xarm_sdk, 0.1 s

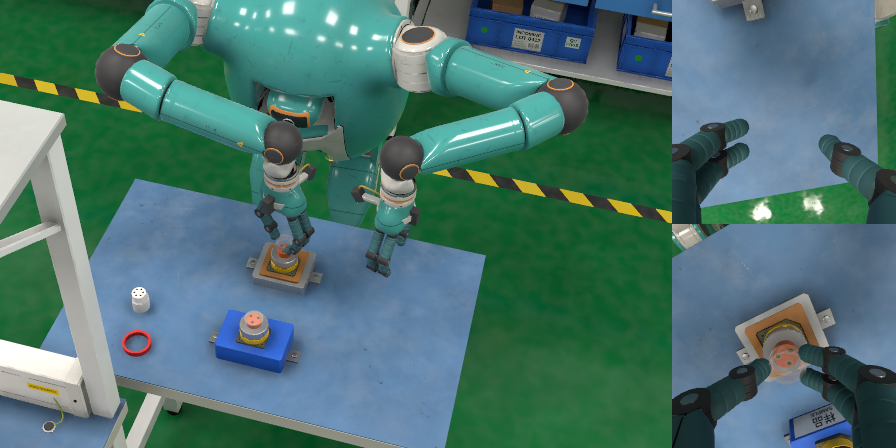R 453 67 893, 1 2 -100, 39 92 2, 23, tips 0 -19 144, 12 20 146, -12 21 146. L 447 264 910, 0 1 -100, -96 27 0, 60, tips 0 39 146, 12 -38 147, -12 -38 147. Base. Camera 1608 408 2263, -66 -14 -74, -25 97 4
right.set_servo_cartesian([453.1, 66.9, 893.0, 178.8, -0.1, 157.1])
right.set_gripper_position(155)
right.move_thumb(0.0, -19.5, 144.2)
right.move_index(11.5, 20.4, 145.9)
right.move_middle(-11.5, 20.9, 146.0)
left.set_servo_cartesian([447.0, 264.5, 910.2, 179.8, 0.3, -105.5])
left.set_gripper_position(403)
left.move_thumb(0.0, 39.0, 145.7)
left.move_index(11.5, -37.9, 146.8)
left.move_middle(-11.5, -37.9, 146.6)
base.move(0.0, 0.0, 0.0)

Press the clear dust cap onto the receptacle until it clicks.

right.set_servo_cartesian([452.9, 66.4, 888.3, 178.5, 0.1, 157.1])
right.set_gripper_position(58)
right.move_thumb(0.0, 0.7, 135.8)
right.move_index(11.5, 3.9, 140.4)
right.move_middle(-11.5, 4.2, 140.5)
left.set_servo_cartesian([447.0, 264.6, 910.1, 179.8, 0.3, -105.5])
left.set_gripper_position(405)
left.move_thumb(0.0, 38.6, 145.8)
left.move_index(11.5, -38.9, 146.8)
left.move_middle(-11.5, -38.5, 146.6)
